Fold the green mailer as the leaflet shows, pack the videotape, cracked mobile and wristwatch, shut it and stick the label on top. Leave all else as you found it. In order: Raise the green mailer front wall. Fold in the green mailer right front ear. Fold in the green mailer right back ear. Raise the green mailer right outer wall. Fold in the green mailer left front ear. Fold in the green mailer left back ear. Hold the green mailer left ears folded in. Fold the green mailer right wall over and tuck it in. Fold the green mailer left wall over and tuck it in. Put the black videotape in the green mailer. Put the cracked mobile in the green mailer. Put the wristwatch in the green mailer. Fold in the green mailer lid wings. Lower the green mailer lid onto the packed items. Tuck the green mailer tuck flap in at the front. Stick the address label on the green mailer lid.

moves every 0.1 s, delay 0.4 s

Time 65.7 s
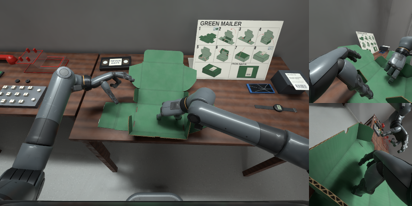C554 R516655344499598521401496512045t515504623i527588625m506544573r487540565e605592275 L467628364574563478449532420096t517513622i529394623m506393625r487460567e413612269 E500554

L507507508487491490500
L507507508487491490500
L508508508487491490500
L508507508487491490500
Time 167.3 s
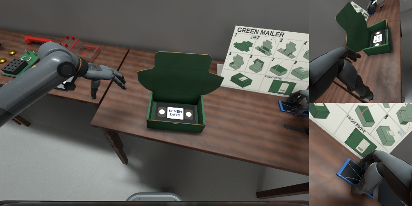C554 R673656359501600499521501598060t517506624i527583625m506583624r484582621e618569274 L455618354501600500412501452096t517515621i529391622m506391624r482391620e383579271 E500554

R500461497
R500470498
R500484500
hold
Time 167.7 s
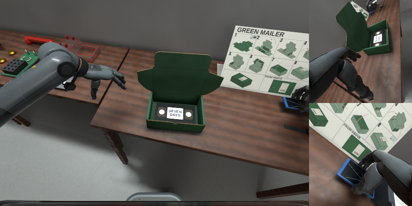C555 R672646359501600499522501598060t516506624i527582625m506583624r484582621e621562270 L454618354501600500412501452096t517515621i529391622m506391624r482391620e382579271 E500554

hold
R500499500t503528497
R498498499
R487497496
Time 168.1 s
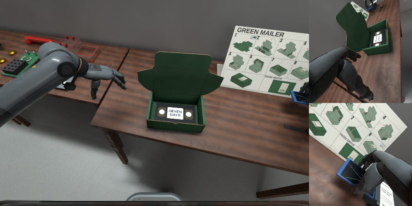C555 R672636358501600499522501598060t516506624i527582625m506583624r484582621e624553266 L455618354501600500412501452096t517515621i529391622m506391624r482391620e383579271 E500554

R475496492
R463495487
R455494484
R451494483
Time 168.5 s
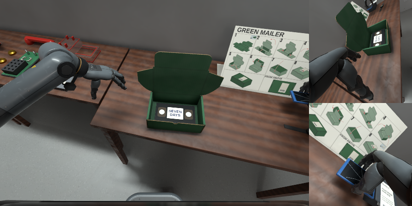C555 R672636358500600499522501598060t517506624i527583625m506583624r484582621e624553265 L455618354501600500412501452096t517515621i529391622m506391624r482391620e382579271 E500554

R449494483500499501500
R448494483
R448495483500499501500
R447495483
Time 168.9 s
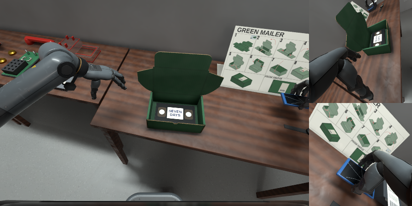C554 R655633352501600499522501598060t517506624i527583625m506583624r484582621e626542256 L455618354501600500412501452096t517515621i529391622m506391624r482391620e382579271 E500554

R448494484
R449494484
R449494484500499501500
R449495486
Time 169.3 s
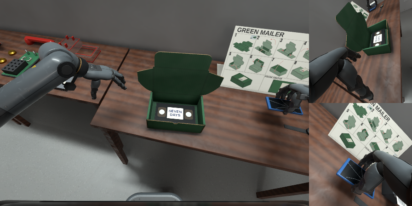C555 R633631345500600499520501598060t517506624i527583625m506583624r484582621e625533248 L455618354501600500412501452096t517515621i529391622m506391624r482391620e382579271 E500554

R448496489500499500500
R447497493500498500500
R447498497
R447499501500498501500
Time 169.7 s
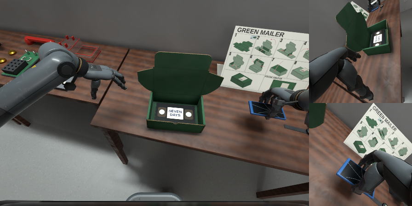C555 R610629338500600499520501598060t517506624i527582625m506583624r484582621e623526245 L455618354501600500412501452096t517515621i529391622m506391624r482391620e383579271 E500554

R447499504
R447499506500498500500e504538524
R447500507500498500500e500540530
R446500507500498500500
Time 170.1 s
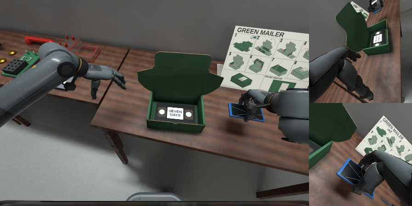C554 R587627336500600499518501598060t517506624i527583625m506583624r484582621e624530247 L455618354501600500412501452096t517515621i529391622m506391624r482391620e383579271 E500554

R447500506500498500500
R447500506500498500500
R447500506500498500500e478540539
R446500507e473535541
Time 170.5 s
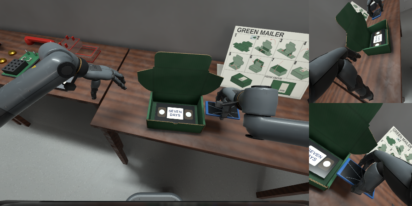C555 R564628339500600499515501599060t517506624i527582625m506583624r484582621e626546257 L455618354501600500412501452096t517515621i529391622m506391624r482391620e382579271 E500554

R449501508500498500500e469530538
R456508510e470526531
R467517513e472523523
R480527512e480519513
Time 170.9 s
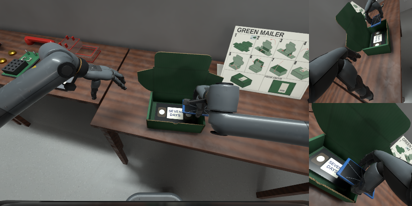C555 R541628342500600499512501599060t517506624i527583625m506583624r484582621e619565273 L455618354501600500412501452096t517515621i529391622m506391624r482391620e382579271 E500554

R491532509e487516504
R497531504e493513499
R500526501e496510497
R501520500e497508497
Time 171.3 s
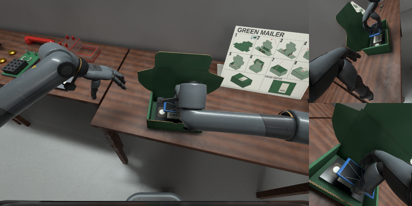C555 R524633347501600499510501599060t517506624i527583625m506583624r484582621e607577287 L455618354501600500412501452096t517515621i529391622m506391624r482391620e383579271 E500554

R500516499e498506497
R500509500
hold
hold
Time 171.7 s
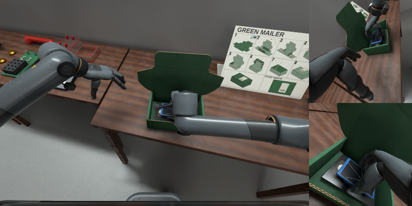C555 R522646349500600499510501599060t517506624i527583625m506582624r484582621e602583288 L455618354501600500412501452096t517515621i529391622m506391624r482391620e382579271 E500554

hold
Rt501514500i500492500m500495500r500498500
Rt501500500i500499500m500499500r500499500
Rt500499500i500501500m500501500r500501500
Rt500499500i500502500m500502500r500502500
Rt500499500i500502500m500503500r500503500
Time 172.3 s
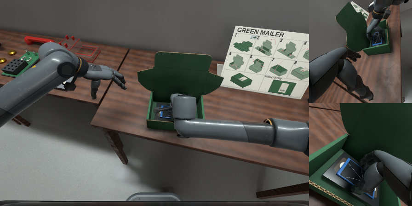C555 R522649348500600499510501599061t517505624i527583625m506583625r484582621e601584287 L455618354501600500412501452096t517515621i529391622m506391624r482391620e383579271 E500554

Rt500498500i500503500m500503500r500504500
Rt499494500i501509500m500510500r499511500
Rt499495500
Rt500499500
Rt500501500
R500495500
R500487499
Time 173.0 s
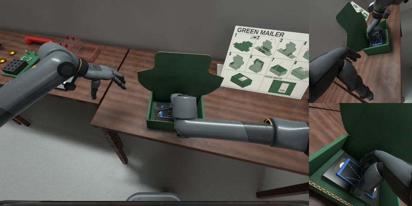C555 R522649349500600499510501599072t517500624i527589625m506589625r484588621e601584287 L455618354501600500412501452096t517515621i529391622m506391624r482391620e383579271 E500554

R501476499
R501466498
R508463492e514481498
R522465483e525475487
